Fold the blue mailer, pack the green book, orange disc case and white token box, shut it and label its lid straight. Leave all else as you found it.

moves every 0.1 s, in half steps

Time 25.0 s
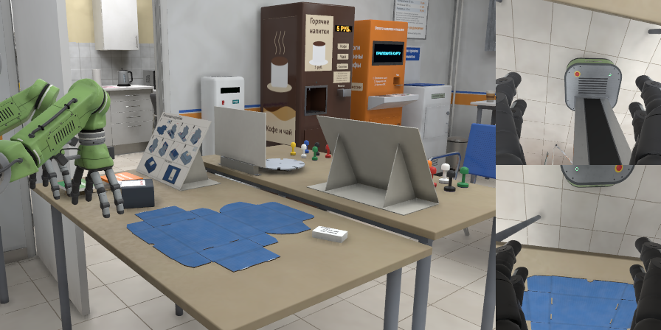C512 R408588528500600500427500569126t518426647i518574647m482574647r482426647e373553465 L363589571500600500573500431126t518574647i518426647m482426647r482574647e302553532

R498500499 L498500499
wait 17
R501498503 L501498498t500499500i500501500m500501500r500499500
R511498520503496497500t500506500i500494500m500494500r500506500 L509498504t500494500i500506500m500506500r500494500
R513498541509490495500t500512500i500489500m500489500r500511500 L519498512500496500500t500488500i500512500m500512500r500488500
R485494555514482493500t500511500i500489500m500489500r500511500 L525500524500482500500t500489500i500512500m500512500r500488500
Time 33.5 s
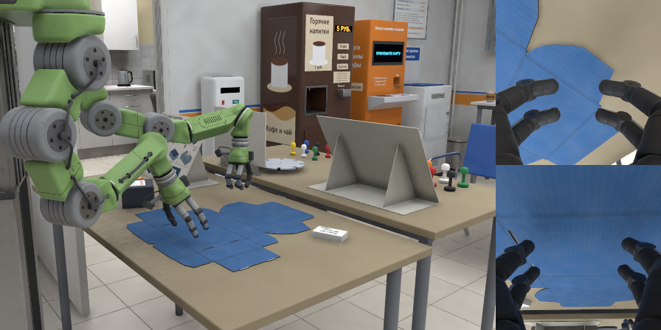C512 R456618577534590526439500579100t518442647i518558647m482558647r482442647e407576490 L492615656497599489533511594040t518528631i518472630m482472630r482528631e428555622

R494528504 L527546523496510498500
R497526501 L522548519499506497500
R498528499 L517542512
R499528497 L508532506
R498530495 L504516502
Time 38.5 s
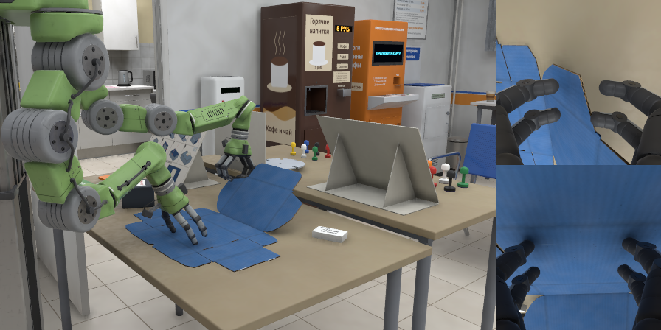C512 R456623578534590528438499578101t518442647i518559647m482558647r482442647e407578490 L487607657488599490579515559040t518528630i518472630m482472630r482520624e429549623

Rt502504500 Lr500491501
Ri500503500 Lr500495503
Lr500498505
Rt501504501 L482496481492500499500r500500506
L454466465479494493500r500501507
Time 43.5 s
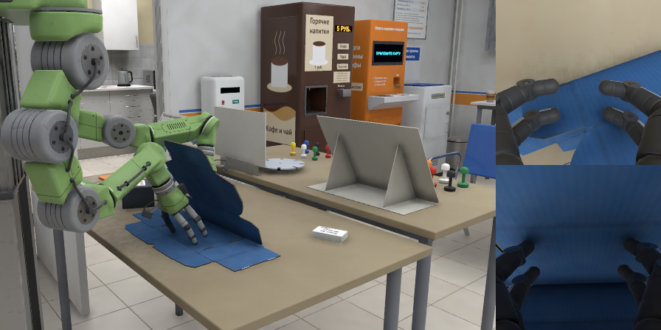C512 R456623578534590528438499578101t518442646i518559646m482558647r482442647e407578490 L462615629496594465543470415040t518528630i518472630m482472630r482538635e402554608

R500514496496502505500i500495502 L505468583489466510500r500495497
R499488493491502511500 L490480572496468509500r500492497
R512462483487502514500i500494502 L479488563500470509500r500493498
R539438471489502515500t501500500i500499500 L473488556502470510500
R564440458489500515500t499495499i500502499 L463486554511460516500
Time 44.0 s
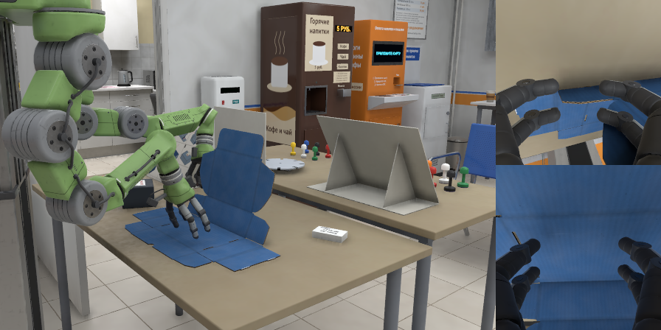C512 R459616575525595520439500579091t519448648i518555648m482558647r482442647e409575495 L460610649499591460569471433040t518528630i518472630m482472630r482529631e406550619

R582454453486500516500t499494499 L452488551525440528500r500499499
R580468456486500516500i500502499 L451490533534424537500
R565476465486502516500 L457494503541414540500
R541484476488502512500 L471494485537430531500
R516492488 L488496488520466515500
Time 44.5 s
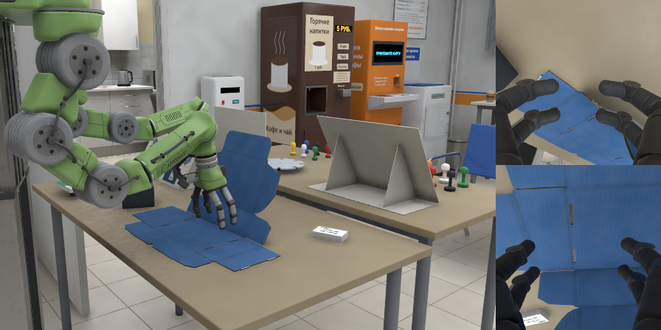C512 R477608565511599509439499579099t518442647i518557647m482558647r482442647e418569507 L448607656490598485599508489040t518528630i518472630m482472631r482528630e400553612

Ri500501500
hold
hold
L499500497
hold
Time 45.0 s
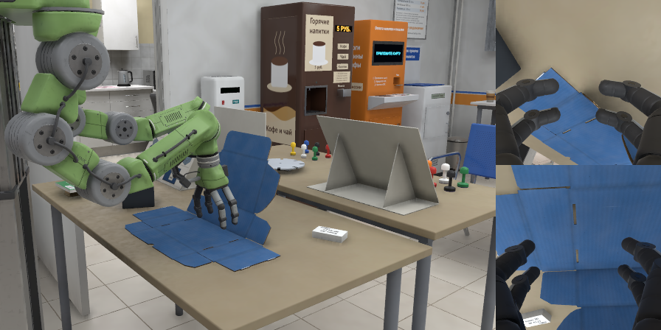C512 R477608565511599508439500579100t518442647i518558647m482558647r482442647e418569507 L448607656488598486599511492040t518528630i518472630m482472631r482528630e400553611

L503498497 B499500501
L508498497500502500500 B498499503
L512500499 B497497506
L518500499500504500500 B496496508
L522498499 B494496510
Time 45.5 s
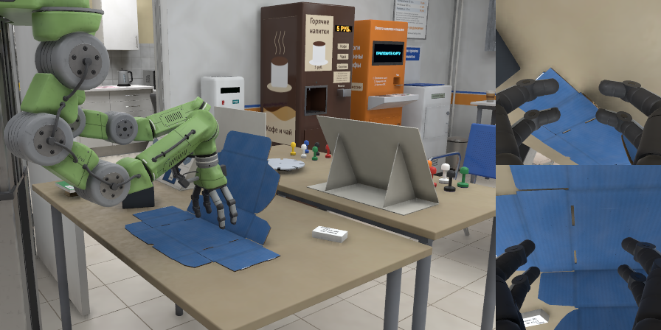C512 R476608565511599509438500578100t518442647i518558647m482558647r482442647e418569506 L448607656488598486599511492040t518528630i518472630m482472631r482528630e400553611

L527498499501504498500 B493495511
L533498499501506498500 B492494513
L538498499500508500500 B491494516
L542498499500508500500 B491493518
L544498500501506498500 B490492519
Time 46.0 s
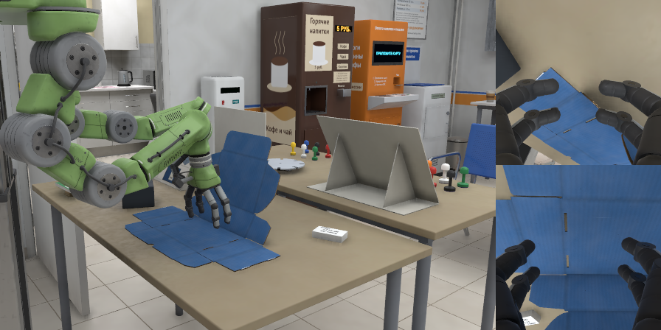C512 R471608566510599509434500575100t518442647i518558647m482558647r482442647e417569504 L448607656488598486599511491040t518528630i518472630m482472631r482528630e400552612

L548498501501506498500 B489492519
L551498498501508498500 B488491521
L551498498501510498500 B488491522
L553498499501510498500 B487490523
L555498500501508498500 B487490523
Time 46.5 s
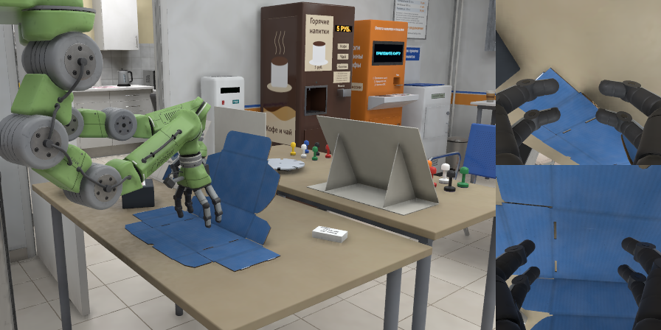C512 R464608567510599510428500569100t518442647i518558647m482558647r482442647e415569501 L448607656488598486599511492040t518528630i518472630m482472631r482528630e399550612

L555498498500508500500 B487490523
L557498499500510500500 B487491523
L556498501501510498500 B487490523
L553498499501508498500 B487490523
L551498498501508498500 B487491522
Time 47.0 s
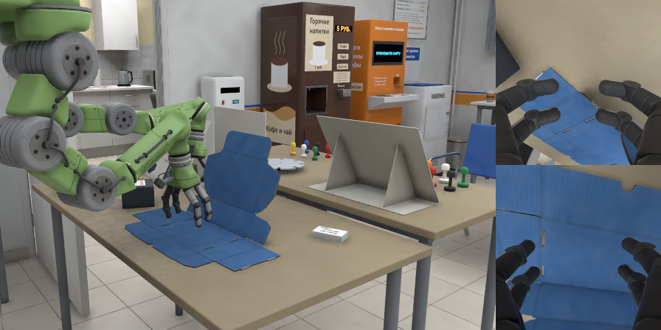C512 R457608567509599511422500562100t518442647i518558647m482558647r482442647e413569497 L448608656488598485599511492040t518528630i518472630m482472631r482528630e399545612

L550496500503508499500 B488492521
L548498499503508499500 B489491520
L546498500501508498500 B490492519
L542498499501508498500 B490493518
L538498499501506498500 B491493516
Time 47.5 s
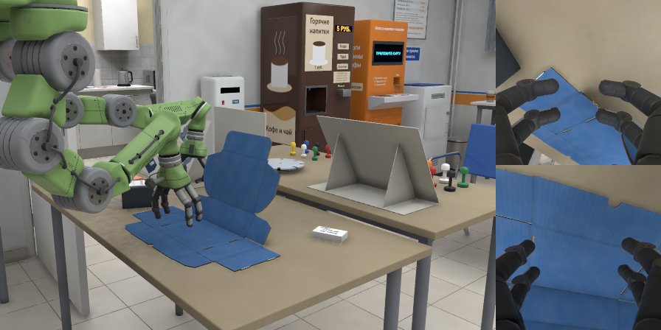C512 R450608567508599511417500556100t518442647i518558647m482558647r482442647e412569494 L448607656488598486599511492040t518528630i518472630m482472631r482528630e400539611

L530498500501504498500 B492494514
L529496499501504498500 B493495512
L524498500501504498500 B494496510
L518498499501504498500 B495496508
L512498499 B497497506
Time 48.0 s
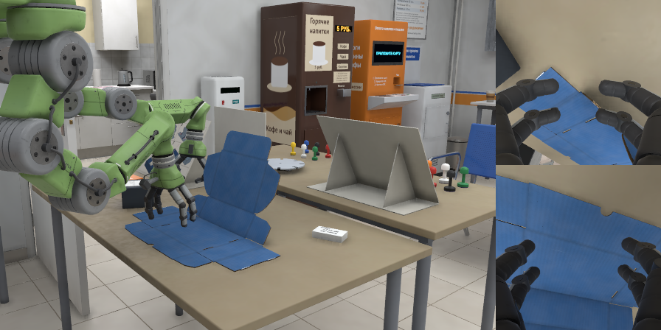C512 R446608566507599512415500553100t518442647i518558647m482558647r482442647e411569491 L448607656488598486599511492040t518528630i518472630m482472631r482528630e400534611

L508498497500502500500 B498499504
hold
hold
hold
hold
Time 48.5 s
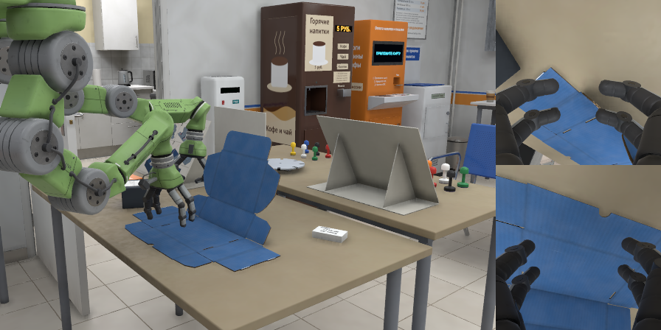C512 R445608566507599512415500552100t518442647i518558647m482558647r482442647e411569491 L448607656488598486599511492040t518528630i518472630m482472631r482528630e400533611

hold
R500504491499488497500t500502500i500499500m500498500r500502500 L504500471507464505500t500502500i500497500m500497500r500502500
R497508486495474496500t500508500i500493500m500493500r500507500 L511502444511428509500t500507504i500492506m500492506r500508506
R495512481495468496500t500511500i500489500m500488500r500512500 L516506419513414510500t500510510i500487513m500487513r500513513
R497516477495468496500t500509500i500489500m500488500r500512500 L521508407512414507500t500515515i500485514m500485514r500515514
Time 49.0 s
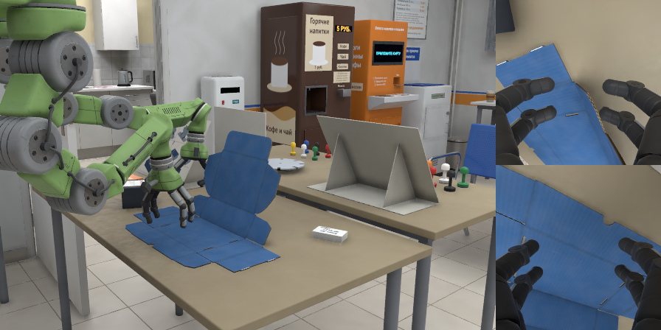C512 R445610564508599511407503538087t518449647i518552647m482552647r482448647e410569489 L450608646489599488593514535054t518534635i518464637m482464637r482536637e398542603

R498518475495470496500t500506500i500489496m500488495r500512495 L523510399512414507500t500516512i500485510m500485510r500518511
R496516474495470496500t500504499i500489491m500488489r500512489 L524508399511414509500r500514506
R497516477495470496500t500504497i500488486m500487485r500513485 L524510401509414508500
R497518477495470496500t500506494i500490488m500496493r500504493 L524510401510414507500t500502499r500502500
R497518477493470495500t500508490i500496493m500497494r500503494 L521510402510414507500r500497499
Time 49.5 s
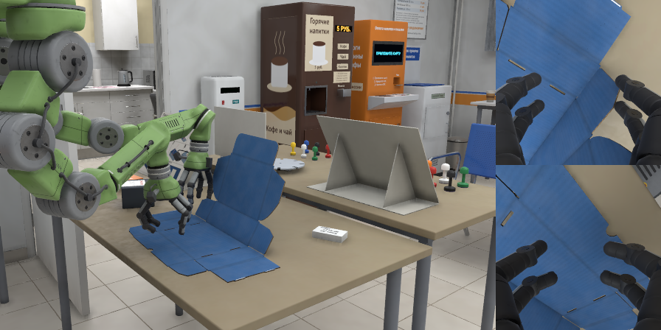C512 R445615558509599509401508509059t518458644i518533634m482533634r482467634e408569484 L457611619491599492536511592085t518550647i518449647m482449647r482556648e396556586

R495518476493470495500t500511487i500498497m500498497r500502497 L523512403508414506500r500495499
R496520479495470496500t500513494i500493498m500491496r500509496 L529522414508412506500
R495522482495470498500t500497502i500499499m500499499r500501499 L536534433509412504500r500497499
R494526489495470498500t500497500 L533538469509414504500
R495526496495470496500t500499495 L526538500507420503500
